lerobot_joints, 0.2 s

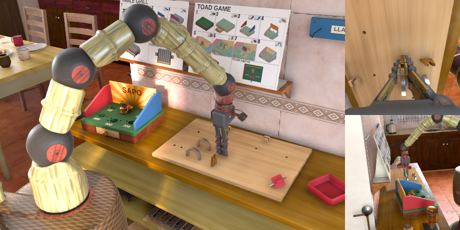R joints 41 28 29 79 0 44 -112, 507 -420 44, 0 0 -100, -94 33 0, 8. Torso joints 159. Base. Camera -697 -598 829, 85 27 -46, 27 -96 -6
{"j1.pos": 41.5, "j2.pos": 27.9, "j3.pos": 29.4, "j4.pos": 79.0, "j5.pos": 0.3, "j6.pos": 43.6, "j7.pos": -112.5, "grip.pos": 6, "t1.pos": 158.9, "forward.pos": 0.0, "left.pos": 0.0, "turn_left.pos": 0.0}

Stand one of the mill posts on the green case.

{"j1.pos": 41.4, "j2.pos": 27.1, "j3.pos": 29.0, "j4.pos": 79.2, "j5.pos": 0.3, "j6.pos": 44.4, "j7.pos": -112.4, "grip.pos": 0, "t1.pos": 158.9, "forward.pos": -0.2, "left.pos": -0.2, "turn_left.pos": 0.0}
